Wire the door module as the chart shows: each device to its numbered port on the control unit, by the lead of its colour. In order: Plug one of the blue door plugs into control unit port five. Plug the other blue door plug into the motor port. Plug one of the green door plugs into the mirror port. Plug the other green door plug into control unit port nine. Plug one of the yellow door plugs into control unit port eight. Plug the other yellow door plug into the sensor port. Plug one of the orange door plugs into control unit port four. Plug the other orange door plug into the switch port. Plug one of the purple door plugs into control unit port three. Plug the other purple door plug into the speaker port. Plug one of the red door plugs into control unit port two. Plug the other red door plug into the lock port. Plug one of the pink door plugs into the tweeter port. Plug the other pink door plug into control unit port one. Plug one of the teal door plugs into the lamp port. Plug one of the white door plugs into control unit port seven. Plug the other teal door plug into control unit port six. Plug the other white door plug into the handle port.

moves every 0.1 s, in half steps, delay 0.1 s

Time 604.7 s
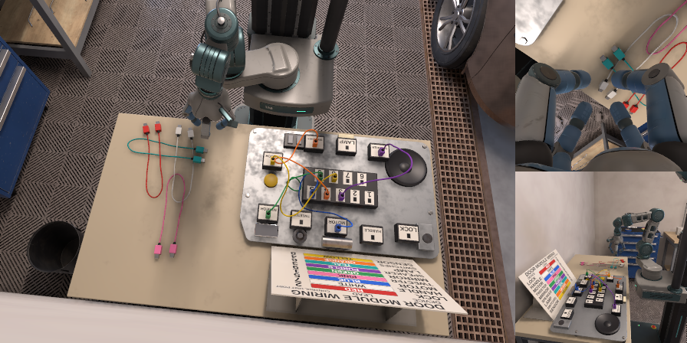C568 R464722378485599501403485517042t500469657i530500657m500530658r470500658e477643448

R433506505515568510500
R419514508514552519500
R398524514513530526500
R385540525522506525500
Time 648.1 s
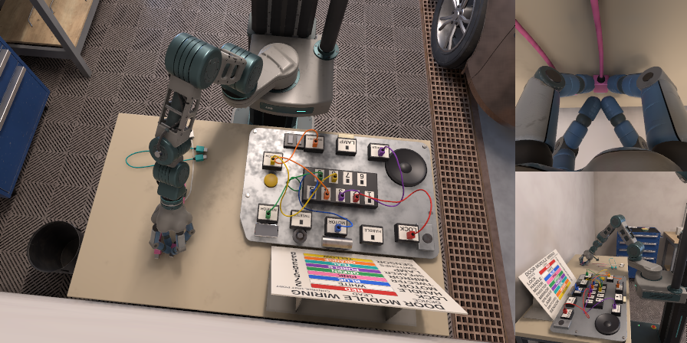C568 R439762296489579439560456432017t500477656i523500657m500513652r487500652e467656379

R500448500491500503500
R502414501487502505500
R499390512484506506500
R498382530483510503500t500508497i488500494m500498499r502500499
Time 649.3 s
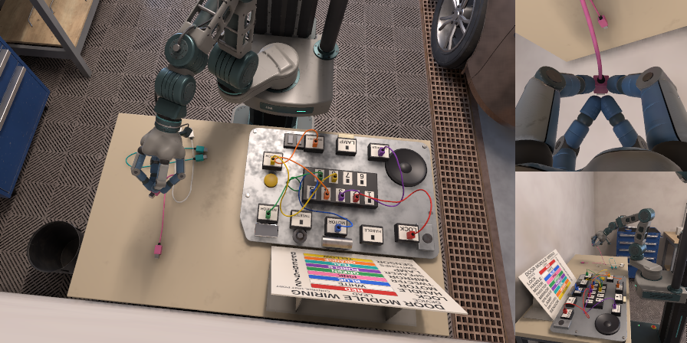C568 R436710329470567433532440426012t500478656i522500656m500509650r490500650e493643430

R491424608494546491500
R492418604486552495500
R494408593479552502500
R493398580474548506500
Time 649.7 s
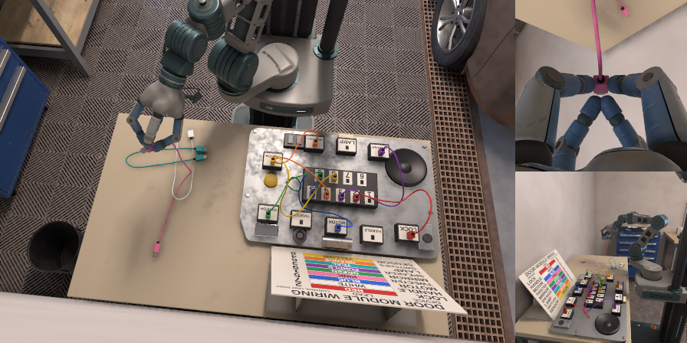C568 R434694352453565440503434425012t500478656i522500656m500509650r490500650e508654448

R494388564472542505500
R494378547476536500500
R497374529478530497500
R498376513479522495500
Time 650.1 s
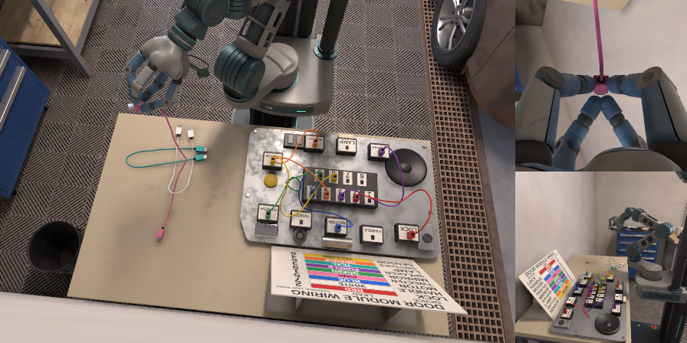C568 R433667367433552447483419444012t500478656i522500656m500509650r490500650e521662449

R498388503478516497500
R498402499478512500500
R500420493480508501500
R503434482483502500500
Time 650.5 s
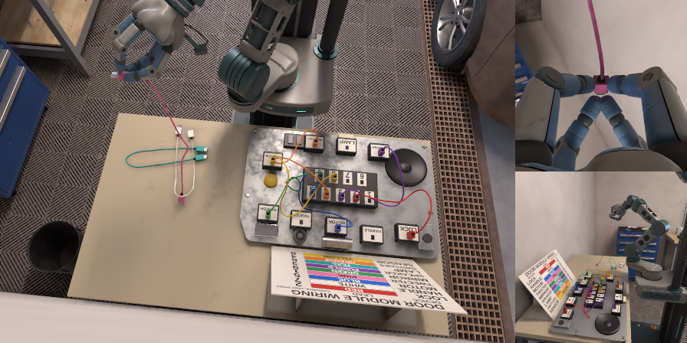C568 R432647369429546447476413457012t500478656i522500656m500509650r490500650e521658443

R502450472487496498500t500513493i478499487m500492495r508500495
R505464462489492495500t500508497i486499493m500499500r500500501
R506478453490488493500t500509496i484499492m500498499r502500499
R508490447491486492500t500511495i481499490m500494497r506500497
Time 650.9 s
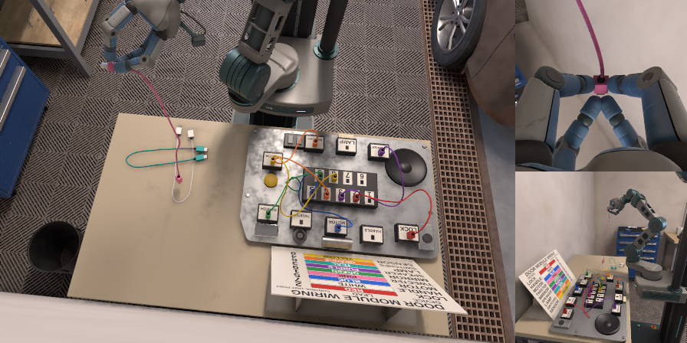C568 R433635363431542442474410466013t500477656i522500656m500510651r490500651e516654440

R507496459496490492500t500510496i484499492m500496498r504500498
R505498479498494496500t500506498i490499495m500502501r498500501
Ri490499495
Ri489499495
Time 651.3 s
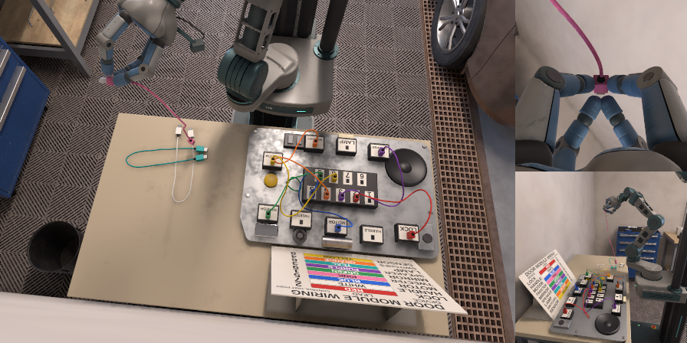C568 R435634354437543435472410467016t500477656i523500656m500512652r488500652e510651440

Ri489499495
Ri489499495
Ri489499495
Ri489499495
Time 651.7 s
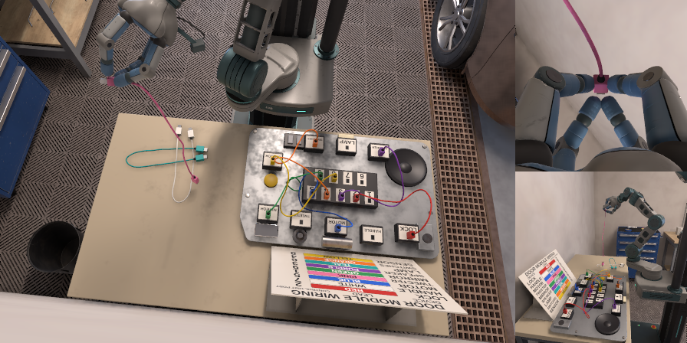C568 R435634355437543435472410467017t500477657i523500656m500513652r487500652e510651440

Ri489499495
Ri489499495
Ri489498495
Ri489498495
